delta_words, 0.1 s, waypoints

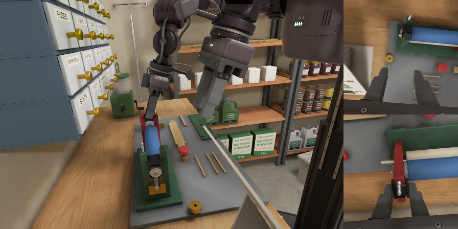R -83 212 544, -34 94 -5, 16 0 -99, 24. L 51 126 340, -34 94 -1, -15 -4 99, 40. Base. Camera 371, -2 38 93, 100 7 0

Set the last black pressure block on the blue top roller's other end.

R down 12 tipaway 0 close 23 L right 0 tipaway 0 B500499500
